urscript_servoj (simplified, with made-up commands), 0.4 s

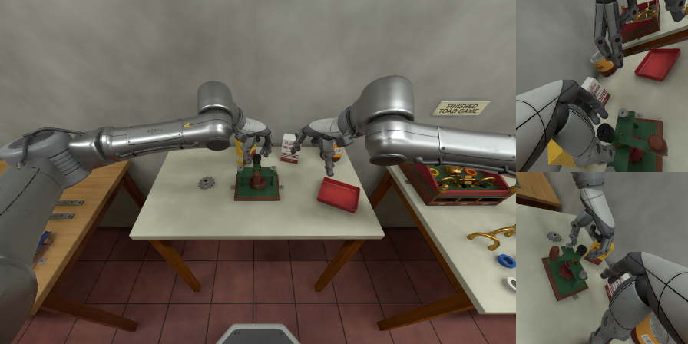R joints 62 68 -56 139 60 -69 52, 542 -148 966, 0 0 -100, 82 58 0, 104, tips 9 -10 133, 26 112 135, 7 113 135, -11 43 71. L joints 68 44 -63 118 59 -66 38, 610 2 921, 0 1 -100, -65 76 1, 43, tips 14 -21 134, 26 -81 135, 7 -80 135, -11 -44 71. Torso joints 642. Base. Head 0 46. Camera 136 -1 1341, 69 0 -72, 0 -100 0
right: servoj([1.0816, 1.1933, -0.9758, 2.4282, 1.0552, -1.2023, 0.9100])
right: rq_move(0)
right: set_thumb([0.009, -0.010, 0.133])
right: set_index([0.026, 0.112, 0.135])
right: set_middle([0.007, 0.113, 0.135])
right: set_ring([-0.011, 0.043, 0.071])
left: servoj([1.1884, 0.7636, -1.0992, 2.0512, 1.0249, -1.1602, 0.6670])
left: rq_move(149)
left: set_thumb([0.014, -0.021, 0.134])
left: set_index([0.026, -0.081, 0.135])
left: set_middle([0.007, -0.080, 0.135])
left: set_ring([-0.011, -0.044, 0.071])
set_torso([0.642])
set_base([0.000, 0.000, 0.0000])
set_head([-0.0009, 0.8009])

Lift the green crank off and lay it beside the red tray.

left: servoj([1.1804, 0.7654, -1.0976, 2.0510, 1.0210, -1.1507, 0.6654])
left: rq_move(172)
left: set_thumb([0.015, -0.026, 0.134])
left: set_index([0.026, -0.077, 0.135])
left: set_middle([0.007, -0.075, 0.135])
